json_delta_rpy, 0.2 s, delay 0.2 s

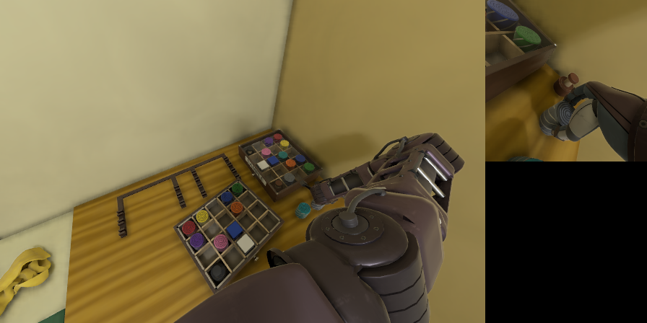R 207 -503 874, 0 0 -100, 0 -100 0, 38, tips 13 13 105, 20 63 105, 5 64 105, -8 34 53, -18 33 48. Base. Camera 115 -43 1548, 54 -32 -78, -52 -85 0

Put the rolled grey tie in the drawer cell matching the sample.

{"arm": {"position": {"x": 0.1, "y": 1.0, "z": 34.9}, "rotation": {"roll": 0.1, "pitch": 0.0, "yaw": 1.0}, "grip": 0.44}}
